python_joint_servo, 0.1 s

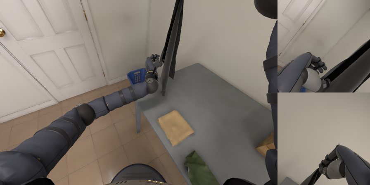R joints 128 2 -114 58 54 -105 89, 680 -160 548, 37 -54 -75, 43 -62 66, 0, tips 14 40 125, 20 50 126, 4 49 126, -13 47 122, -28 49 109. L joints 54 3 -70 80 -33 -59 160, 683 -124 243, 69 -71 -11, -72 -68 -12, 25, tips 15 -27 124, 21 -67 125, 4 -67 125, -13 -66 122, -28 -68 109. Torso joints 695. Base. Head 0 50. Camera 127 0 602, 64 0 -77, 0 -100 0
right.servo_j([2.231, 0.041, -1.994, 1.011, 0.947, -1.828, 1.557])
right.gripper.move(0.000)
right.move_thumb(0.014, 0.040, 0.125)
right.move_index(0.020, 0.050, 0.126)
right.move_middle(0.004, 0.049, 0.126)
right.move_ring(-0.013, 0.047, 0.122)
right.move_little(-0.028, 0.049, 0.109)
left.servo_j([0.939, 0.057, -1.220, 1.402, -0.573, -1.029, 2.801])
left.gripper.move(0.025)
left.move_thumb(0.015, -0.027, 0.124)
left.move_index(0.021, -0.067, 0.125)
left.move_middle(0.004, -0.067, 0.125)
left.move_ring(-0.013, -0.066, 0.122)
left.move_little(-0.028, -0.068, 0.109)
torso.move(0.695)
base.move(0.000, 0.000, 0.000)
head.move(0.001, 0.873)

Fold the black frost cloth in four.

right.move_thumb(0.017, 0.059, 0.118)
right.move_index(0.020, 0.039, 0.121)
right.move_middle(0.005, 0.044, 0.123)
right.move_little(-0.027, 0.050, 0.109)
left.servo_j([0.923, 0.056, -1.220, 1.428, -0.596, -1.065, 2.795])
left.gripper.move(0.019)
left.move_thumb(0.015, -0.030, 0.124)
left.move_index(0.021, -0.064, 0.125)
left.move_middle(0.004, -0.064, 0.125)
left.move_ring(-0.013, -0.063, 0.122)
left.move_little(-0.028, -0.065, 0.109)
